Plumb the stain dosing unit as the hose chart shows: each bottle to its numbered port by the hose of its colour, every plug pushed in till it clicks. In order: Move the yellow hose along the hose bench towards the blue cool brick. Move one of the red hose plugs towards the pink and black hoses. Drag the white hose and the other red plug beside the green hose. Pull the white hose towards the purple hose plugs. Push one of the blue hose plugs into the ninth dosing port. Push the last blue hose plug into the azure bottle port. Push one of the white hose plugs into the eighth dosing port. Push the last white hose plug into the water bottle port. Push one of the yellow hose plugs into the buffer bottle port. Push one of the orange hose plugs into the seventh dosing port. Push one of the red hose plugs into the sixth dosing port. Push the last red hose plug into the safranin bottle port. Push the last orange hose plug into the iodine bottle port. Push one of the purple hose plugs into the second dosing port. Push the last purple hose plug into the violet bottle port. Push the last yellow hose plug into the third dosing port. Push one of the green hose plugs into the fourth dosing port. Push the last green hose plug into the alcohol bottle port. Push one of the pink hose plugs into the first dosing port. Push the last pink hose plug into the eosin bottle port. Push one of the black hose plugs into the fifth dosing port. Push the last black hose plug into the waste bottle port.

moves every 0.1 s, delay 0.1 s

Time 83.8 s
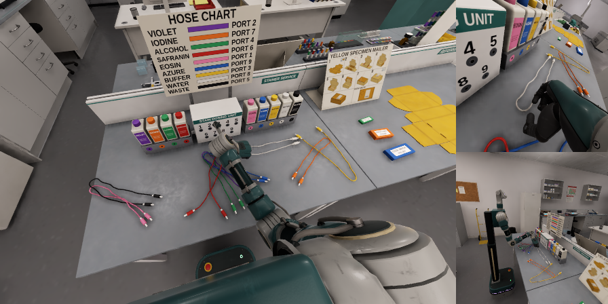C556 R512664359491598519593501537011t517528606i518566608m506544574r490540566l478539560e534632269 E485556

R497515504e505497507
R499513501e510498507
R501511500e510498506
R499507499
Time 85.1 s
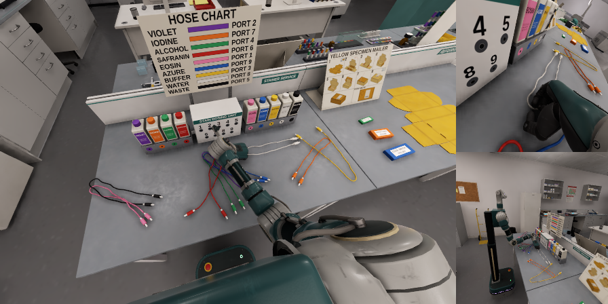C556 R511673362491598519593501537005t518532606i518561607m506544574r490540566l478539560e536631273 E485556

Rt500502500i501496500
Rt500503501i500496501
Rt500503501i500496501
Rt500503500i500496500
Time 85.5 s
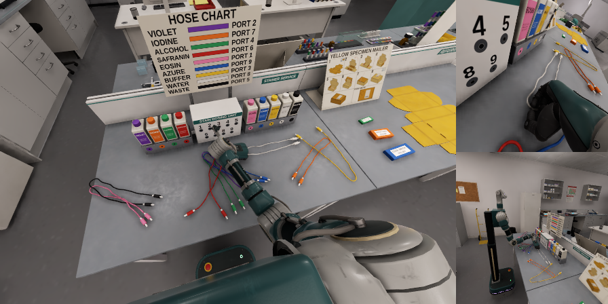C556 R511673362491598519593501537000t518535606i519556608m506544574r490540566l478539560e536631273 E485556

Rt500503500i501495499
Rt500503500i501495499
Rt500504500
Rt500499500i500499500
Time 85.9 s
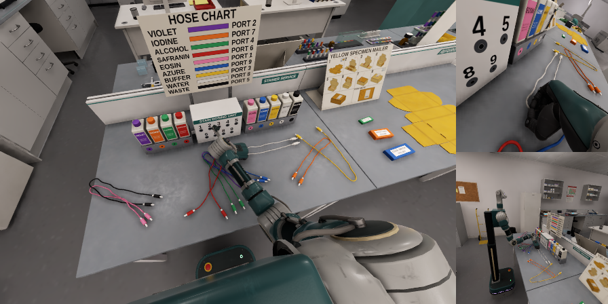C556 R511673362491598519593501537000t518538607i520552608m506544574r490540566l478539560e536631273 E485556

Rt500506496i501493495m500500499r500500498l501501499
Rt501513492i502487491m500500497r500500497l501500497
R499500499t502518489i504484488l501500497
R499495499m500500497r500500497l501500497
R499488498m500500497r500500497l501500497
R501482497500499500500t501516490i503486489m500500497r500500497
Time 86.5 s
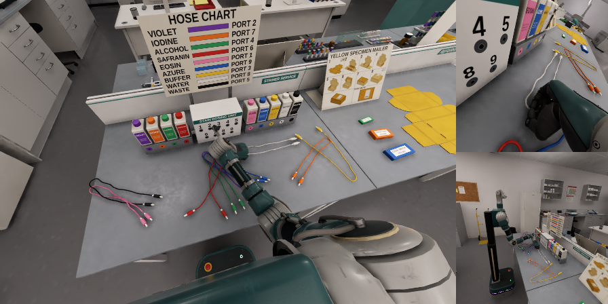C556 R511672362491598519593501537000t518538606i519551608m507544571r490540563l479539557e536631273 E485556

R503480493500498500500t501511494i502489493m500500497r500500497l500500498
R510480483500495500500t501508496i502492495m500500497r500500497l500500498
R516481473500491500500m500500497l500500498
R522483466500488500500t501510495i502491494m500500497r500501498l500501498e539505472
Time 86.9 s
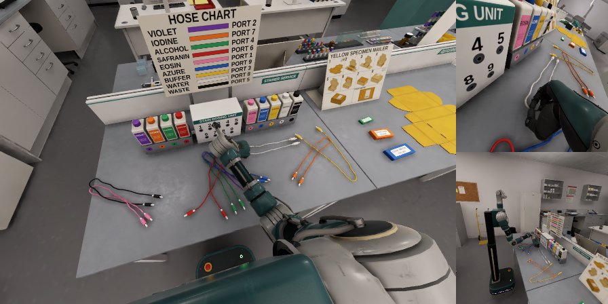C556 R512665359491598519591501540000t518538607i519551608m507544567r490540559l479539554e539632270 E485556

R524485464500487500500t501511494i503489493m500500497e543502471
R525487464500487500500t501513492i503488491e545499469
R526490465500486500500t501515491i503486490m500501498r499501499l500501499
R527493466500486500500t502516490i504485489
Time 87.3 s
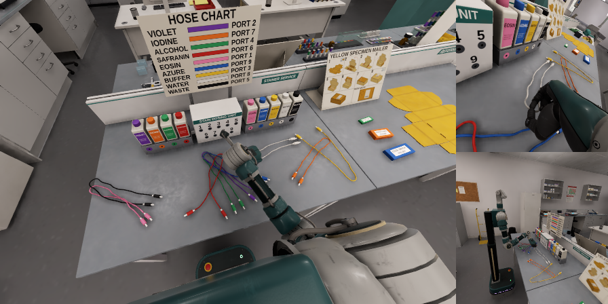C556 R522659345487598517583501556000t518538607i519551608m507544564r491541557l479540552e555633258 E485556

R528496468500486500500t501512493i503488492l500501499
R529498469500486500500t501509495i502491494r500501499l500501499
R529499470500485500500e552473467
R529500471500485499500r500502499
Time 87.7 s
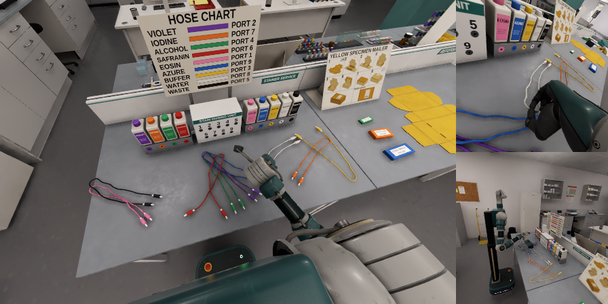C556 R533657333484598514570501571000t518538607i519551608m507545563r490542556l478541551e574628244 E485556

R529501471500486499500
R528502471499487500500
R526503472500487500500
R523507474500488500500
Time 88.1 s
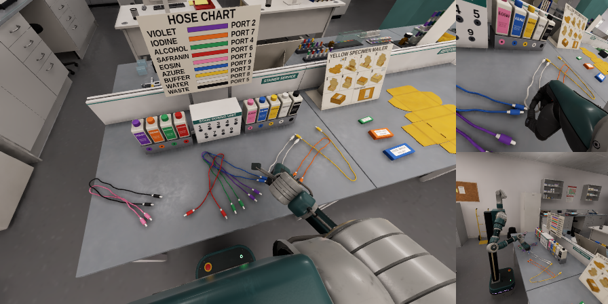C556 R545657321482598510554501584000t518538607i519551608m507545563r490543556l478542550e593613231 E485556

R519510474500490500500t500510494
R515514476500492500500t500509495e517468479
R511516478500494500500t500510494
R507517480500495500500t500509495
